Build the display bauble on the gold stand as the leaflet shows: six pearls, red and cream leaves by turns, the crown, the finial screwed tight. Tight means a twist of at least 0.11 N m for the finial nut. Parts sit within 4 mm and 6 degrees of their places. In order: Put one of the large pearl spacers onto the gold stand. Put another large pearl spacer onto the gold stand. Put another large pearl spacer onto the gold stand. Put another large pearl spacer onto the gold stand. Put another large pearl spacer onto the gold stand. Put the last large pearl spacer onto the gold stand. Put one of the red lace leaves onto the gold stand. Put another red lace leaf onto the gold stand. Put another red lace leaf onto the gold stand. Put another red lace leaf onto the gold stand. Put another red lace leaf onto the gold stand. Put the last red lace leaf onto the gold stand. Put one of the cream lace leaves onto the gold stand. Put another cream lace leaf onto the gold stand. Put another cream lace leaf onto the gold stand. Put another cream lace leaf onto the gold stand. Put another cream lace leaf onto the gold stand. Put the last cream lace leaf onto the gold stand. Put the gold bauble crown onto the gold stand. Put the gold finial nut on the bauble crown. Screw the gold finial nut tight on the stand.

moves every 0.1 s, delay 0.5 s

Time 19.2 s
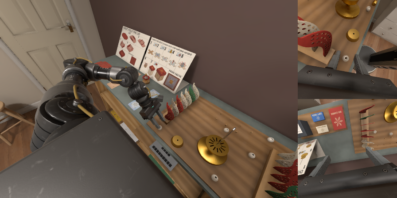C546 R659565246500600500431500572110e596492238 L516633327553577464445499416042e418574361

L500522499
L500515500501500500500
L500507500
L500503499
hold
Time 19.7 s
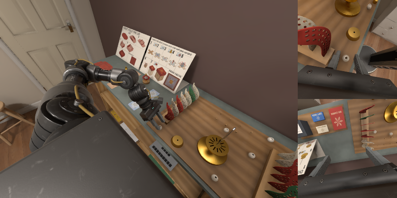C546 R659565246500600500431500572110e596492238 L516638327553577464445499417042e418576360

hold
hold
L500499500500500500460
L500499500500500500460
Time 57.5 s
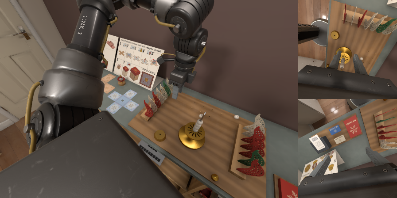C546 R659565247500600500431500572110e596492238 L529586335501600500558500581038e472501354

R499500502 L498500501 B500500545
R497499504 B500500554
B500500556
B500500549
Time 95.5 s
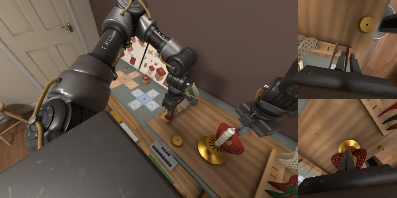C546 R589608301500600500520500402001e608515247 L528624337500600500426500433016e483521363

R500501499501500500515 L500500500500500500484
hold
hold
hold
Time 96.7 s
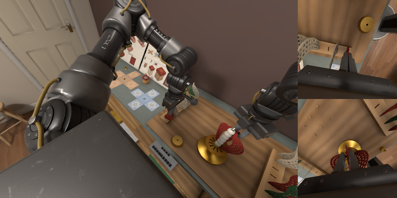C546 R590611301500600500520500402016e608517247 L528622337500600500426500433001e483520362

R520493474500448500500 L527481476500448500500
R527503464500448500500 L520489486500446500500e518495489
R532510457500449500500e526496464 L516494492500446500500e514498492
R536515451500449500500e535507458 L514496494500446500500e512501494
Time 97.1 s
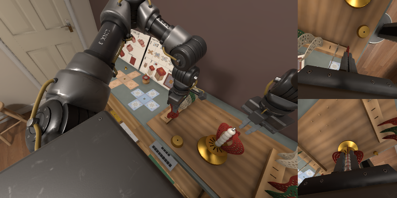C547 R593601301500600500544500410016e606508243 L533612332500600500440500420001e486512357

R538517448500450500500e540517454 L514497494500446500500e511503496
R539517448500450500500e539522452 L514496494500446500500e510503496
R537517451500452500500e534523453 L514496495500446500500e510503496
R531519457499458500500e529526459 L513497495500446500500e511504496
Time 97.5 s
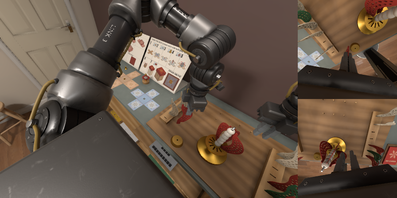C546 R600598292500600500591500458016e609502235 L544604322500600500504500400001e495508351

R523519468499468500500e521523470 L513497496500446500500e511504496
R514519482499481499500 L513497495500447500500e511505496
R506516493500492499500 L514497495500447500500e512505495
R501510498500498500500 L514497494500447500500e513505494
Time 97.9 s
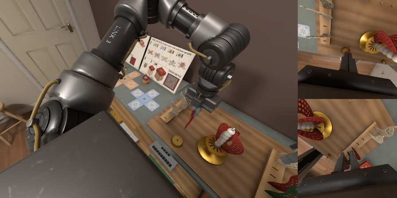C546 R614604273500600501597500525016e623506217 L549602320500600500570500428001e500508349

R500504500 L516497491500450500500e515505492
R500501500500500500500 L521498483500460500500e521501485
L524500477500473500500e524495477
L519504480500486500500e520496480
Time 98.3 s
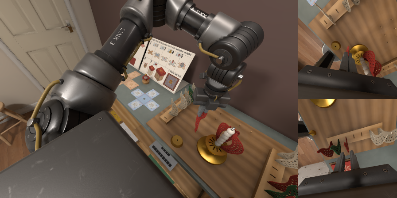C546 R624611259500600500576500565016e632515204 L555601318500600500600500494001e504510347

R500500499 L511507488
L504506495
hold
L499501501
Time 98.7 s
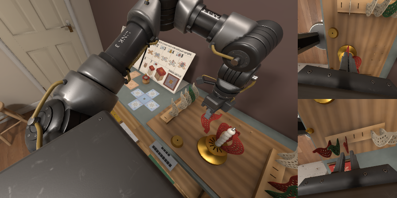C547 R625614259500600500575500567016e634517204 L562600314500600500582500557001e511512343

L500500500
hold
hold
hold
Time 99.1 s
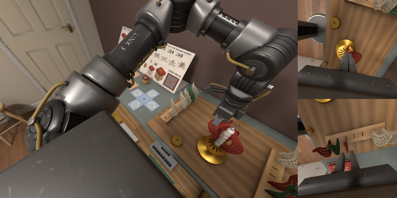C546 R625614259500600500575500567016e633517204 L567602309499600500575501567001e516511338

hold
hold
hold
R500510500 L500506500501499500500
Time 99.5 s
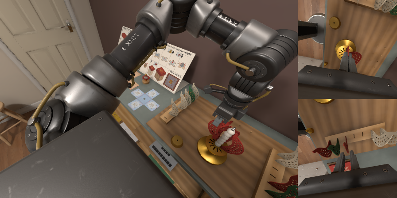C546 R625614259500600500575500567016e633517204 L567602308500600500575500566001e517511338

R500520500e506518504 L500512501
R500525500e509526503 L500517501500500500500
R501521500e507522503 L500516501
R500513500 L500510500
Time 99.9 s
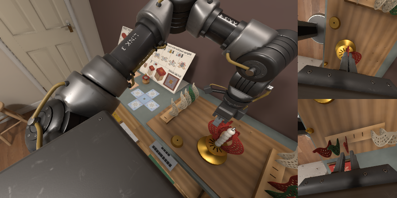C546 R625614259500600500575500567016e633517204 L567602308500600500575500566001e517511338

R499505500
hold
hold
hold
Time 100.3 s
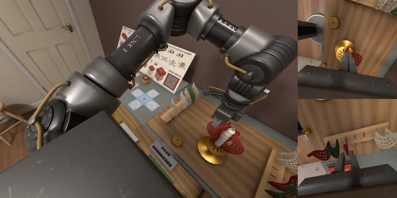C546 R625620259500600500575500567016e635522205 L567606309500600500574500567001e518514339

hold
L500508500
L499515500
L499513500
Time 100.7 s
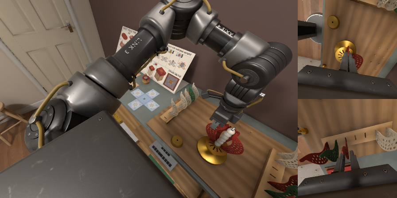C546 R625624259500600500575500567016e636526206 L567608309500600500575500567001e519516339

hold
hold
R500500500500500500484 L500502501501500500515
hold
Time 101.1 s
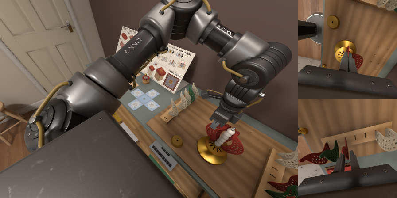C546 R625624259500600500575500567016e636526206 L567609309500600500575500567001e519516340

hold
hold
R500498500 L499498500
R500491500 L497491502
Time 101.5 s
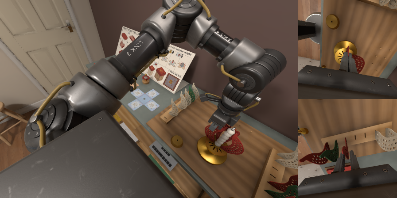C546 R625624259500600500575500567016e636526206 L567612309500600500575500567001e520518340

R498482501500501500500 L496483505500502500500
R493474508500505500500 L496477511500510500500
R484470516500510500500 L497475517500521500500
R471468526500520500500 L499479524499534500500e484480501
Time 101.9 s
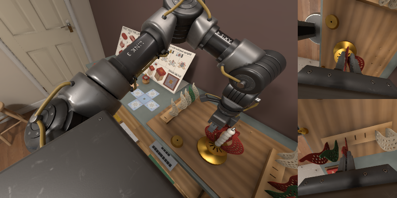C546 R625624259500600500575500567001e636525205 L567613309500600500575500567016e520519340

R459469531500529500500 L501484528499545500500
R447475527500537500500 L503486530500551500500
R438482517499542500500 L504487530500554500500
R434489507500545500500e481490531 L504489532500554500500e492486496
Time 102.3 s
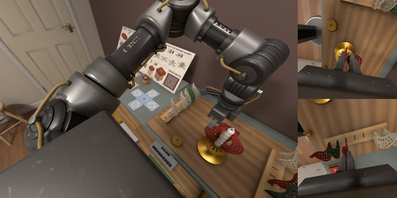C546 R623616261500600500577500563001e635522206 L566606312500600501580500560016e517515341

R432493500500546500500e480491531 L504492533500554500500
R431496498500547501500e477492533 L504497535501554499500
R432497500500548501500 L505502537501554499500e499504504
R436496512500551501500 L505509541500553499500e501517512
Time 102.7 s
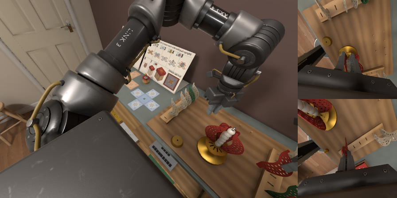C547 R606605271500600500596500527001e629515215 L567599322500600500600500503016e511508340

R441495526500553501500 L506516545500554500500e503527516
R454495542500552500500 L505520547500554500500e506530515
R469495551500548500500 L505521546501554500500e508532514
R493496547500538501500 L506521546501554500500e510532510
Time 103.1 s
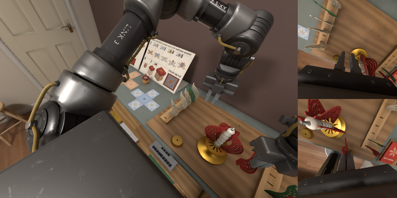C546 R580603271500600500594500466001e621512228 L568597336500600500576500436016e509503339

R512498536500526501500 L507522545501554500500e513533506
R520504520500513500500 L507521541500550500500e514529501
R516508508 L506518536500545500500e515526498
R508507501501500500500 L504512527501534499500e514520497
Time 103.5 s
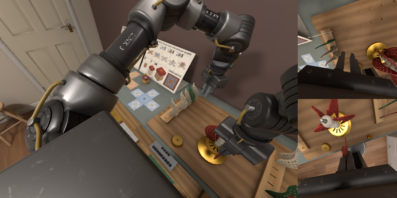C547 R559600283501600500550500413001e606510245 L570603353500600499514499401016e510512344

L502508517501522499500e509515498
L501503508501511500500
L500501503
hold
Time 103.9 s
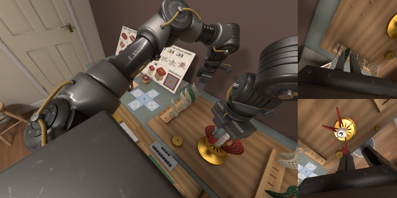C546 R561601295500600499520499402001e600512251 L572611370500600499446499416016e515524347

hold
hold
hold
hold
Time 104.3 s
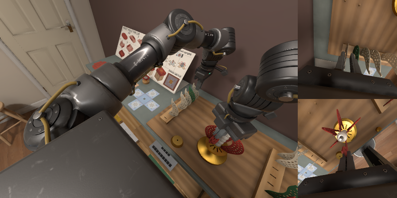C546 R563602295500600500521500402001e601513251 L573614377500600500426500433016e519531346

R500506500
R500512501
R500517501
R500516500
R500511500
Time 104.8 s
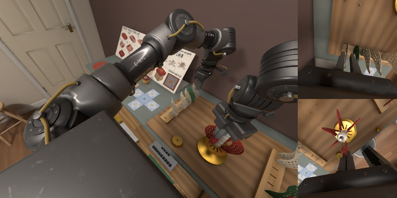C546 R563602295500600500521500402001e601513251 L573614377500600500426500433016e520531345

R500504499
hold
hold
hold
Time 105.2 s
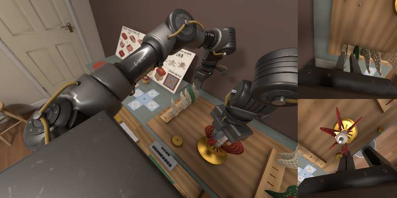C546 R563607296500600500521500402001e602516252 L573614377500600500426500433016e519531345

R500507500
R500514500
R500512500
R500505500
hold
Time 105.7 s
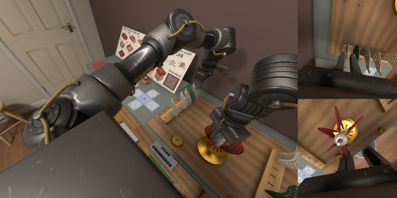C546 R563608296500600500521500402001e602518253 L573614377500600500426500433016e519531345

hold
R500502500
R500502500500500500515
hold
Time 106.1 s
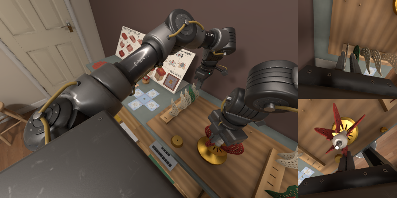C546 R563612296500600500521500402001e602521254 L573614377500600500426500433016e519531345

hold
hold
R498494499
R495486499
R493473498
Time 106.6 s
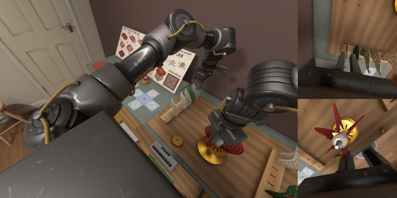C546 R563612296500600500521500402002e602520254 L573614377500600500426500433016e520531346

R493461498e492471490
R503460491500491500500e495460479
R518469478500476500500e508463468
R534481464499461500500e524473458
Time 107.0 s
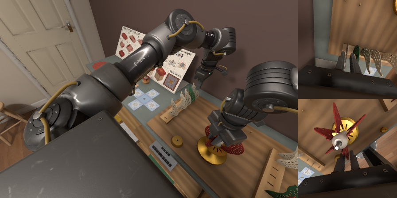C546 R562612296500600500521500402016e602520254 L573614377500600500426500433016e519531345

R545491455499452501500e535485452
R550498451500447501500e538491447
R551501450500444500500
R548505450500443500500 L499500500
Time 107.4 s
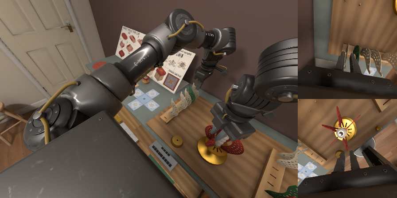C547 R561599294500600500524500403016e600510250 L573614377500600500426500433016e520531345

R546510452500443499500e535512447
R545517454499444499500e532519451
R544525456499443500500e529523454
R540530461499447500500e524524459
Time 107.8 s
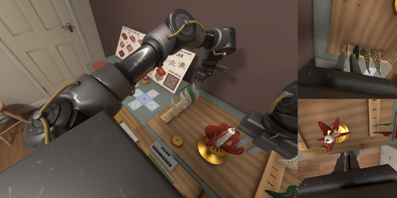C546 R577594279500600500575501434016e612502232 L573614377500600500426500433016e519531345

R532531468500455500500e520524467
R522529477500467499500
R511524487500482499500
R504517496
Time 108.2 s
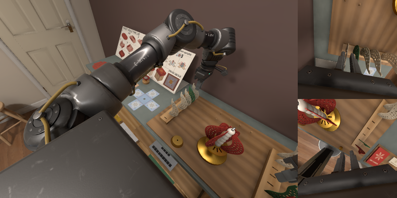C546 R596598260500600501600500505016e626506210 L573614377500600500426500433016e520531346

R501508500500499500500
hold
hold
hold
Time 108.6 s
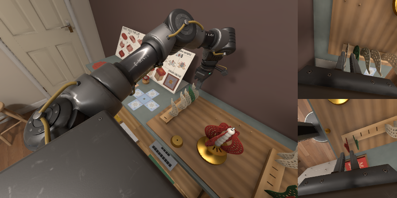C546 R609610247500600500578500562016e634515197 L573614377500600500426500433016e519531346

hold
hold
hold
R500510500
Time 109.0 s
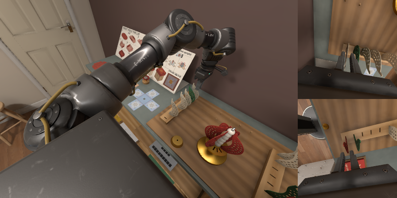C547 R610614245500600500575500566016e636519196 L573614377500600500426500433016e519531345

R500520500
R500525500
R500521500
R500513499
hold
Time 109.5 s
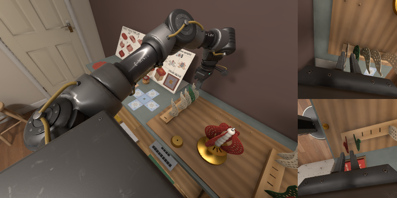C546 R610614245500600500575500566016e636519196 L573614377500600500426500433016e519531346

hold
hold
hold
R500500501500500500484
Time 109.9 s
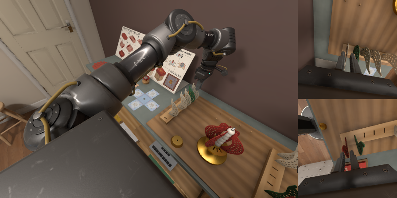C546 R610622245500600500575500566016e637525199 L573614377500600500426500433016e519531346

hold
hold
hold
R500495499
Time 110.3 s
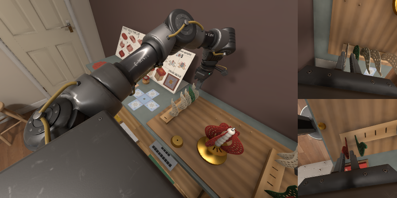C546 R610624245500600500575500566016e638526199 L573614377500600500426500433016e519531346

R500486499
R496476505500501500500e492480501
R488470513500504500500
R476467525500510500500
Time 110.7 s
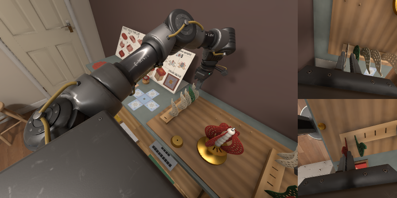C546 R610624245500600500575500566001e638526199 L573614377500600500426500433016e519531346

R464467535499517500500
R454470541499526500500
R448476541500535500500e468478552
R444483539500543500500e466482552
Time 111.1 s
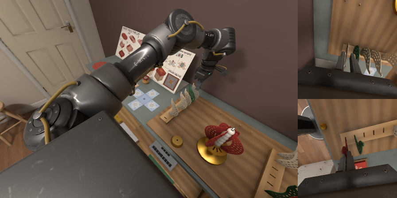C546 R609619246500600500575500566001e636522198 L573614377500600500426500433016e519531346

R441487538500550500500e463487553
R450490540501547500500e465494548
R467494544501536500500e470499540
R484499539500522501500
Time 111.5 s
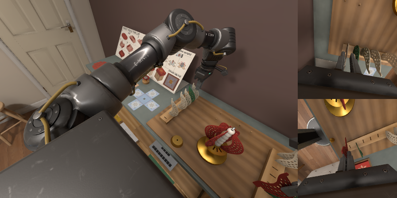C546 R597606258500600500588500548001e628512212 L573614377500600500426500433016e519531346

R496506526500510501500
R502508513
hold
hold
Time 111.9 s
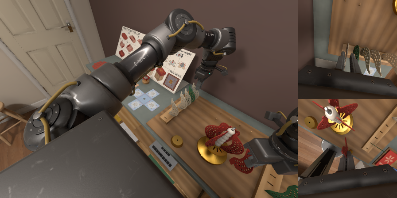C546 R575600274501600500599499488001e614506232 L573614377500600500426500433016e520531346

hold
R500500500
hold
hold
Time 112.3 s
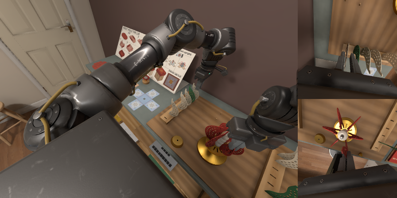C547 R571602285500600499595500469001e608508241 L573614377500600500426500433016e519531345

hold
hold
hold
R500506500 L500510500
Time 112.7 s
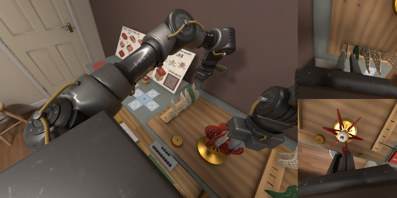C546 R572602285500600500595500469001e609509241 L573614377500600500426500433016e520531346

R501512500 L500520500
R501517500 L500525500
R500516501 L500522500
R500510500 L500514500
hold
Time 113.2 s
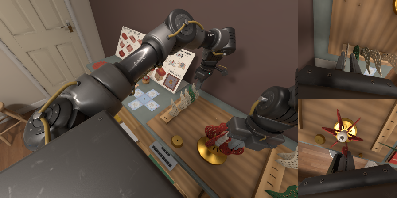C546 R572602285500600500595500469001e609509241 L573614377500600500426500433016e519531346

R500500499 L500499499500500499500
L500499499
hold
R500504500
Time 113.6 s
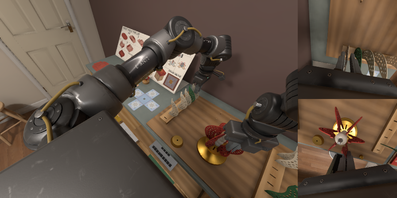C546 R572607285500600500595500469001e609513243 L573622377500600500426500433016e520536346

R500512500
R500514499
hold
hold
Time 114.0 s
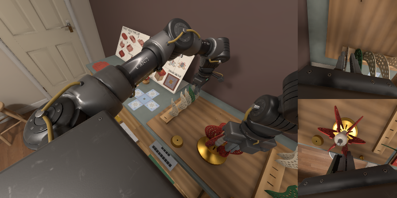C546 R572608286500600500595500469001e610513244 L573624377500600500426500433016e519537347

R500502500500501500515 L500500500500500500484
L500500500
hold
hold
